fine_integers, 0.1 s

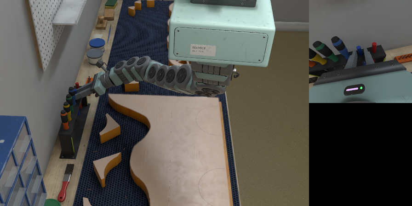R 521 560 134, -6 86 -51, 100 8 0, 26. Base. Camera -832 34 1269, 76 10 -64, 14 -99 0
52061,55958,13445,-15207,-16451,-8660,2619,0,0,0

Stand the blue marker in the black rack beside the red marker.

51990,55796,13600,-15212,-16459,-8668,2618,-3,0,0
